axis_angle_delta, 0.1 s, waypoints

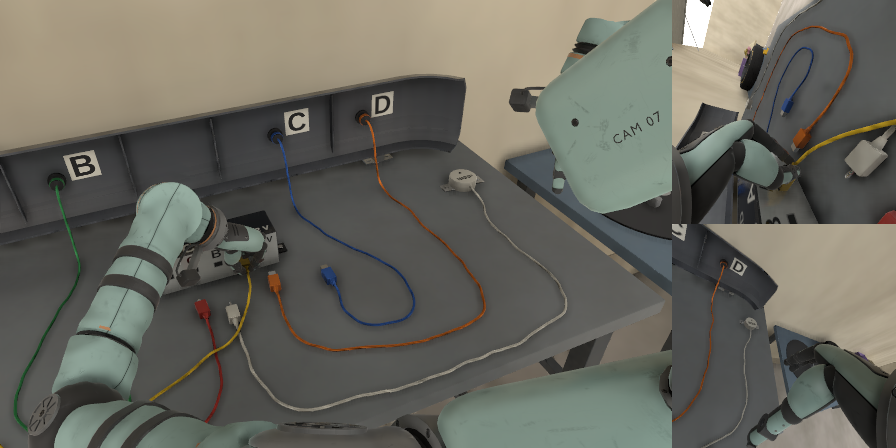R 448 -152 254, 0 0 -100, 84 -54 0, 81, tips 13 -10 103, 18 89 104, 3 90 105. L 591 267 41, 31 5 -95, -19 98 -1, 0, tips 14 -30 104, 14 -46 106, 5 -38 55. Camera -78 255 619, 78 -16 -60, -21 -98 -2

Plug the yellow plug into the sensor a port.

right position: 0.0 0.0 0.0; rotation: 0.67 0.24 0.70 0.6
left position: 0.1 0.1 -0.1; rotation: -0.51 0.48 0.71 0.9; gripper: 0.6; thumb: -0.2 0.6 0.0; index: 0.0 -0.8 -0.1; middle: 0.0 0.1 0.5
